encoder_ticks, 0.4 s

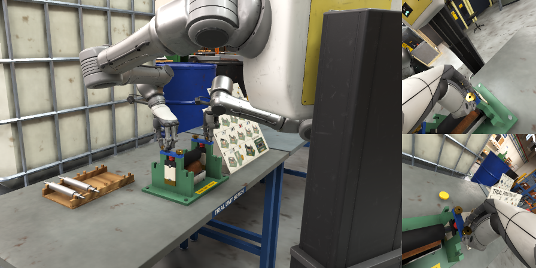R joints 34 14 -52 101 -1 -98 74, 612 -38 179, 0 0 -100, 96 -27 0, 17, tips 16 34 134, 26 67 135, 7 66 135, -12 47 60. L joints 61 40 -66 84 107 -95 -108, 567 168 179, 0 0 -100, 95 30 0, 17, tips 16 -33 133, 25 -66 135, 6 -66 135, -11 -47 60. Torso joints 875. Base. Camera -534 568 539, 87 -43 -26, -44 -90 2
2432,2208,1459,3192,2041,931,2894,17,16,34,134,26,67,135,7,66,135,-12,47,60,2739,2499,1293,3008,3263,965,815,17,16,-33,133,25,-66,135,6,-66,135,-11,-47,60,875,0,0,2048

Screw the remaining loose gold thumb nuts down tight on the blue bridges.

2434,2206,1460,3189,2043,930,2893,4,16,32,134,26,68,135,7,67,135,-11,46,61,2741,2498,1292,3006,3263,964,817,4,16,-32,133,25,-68,135,6,-67,135,-11,-46,61,875,0,0,2048
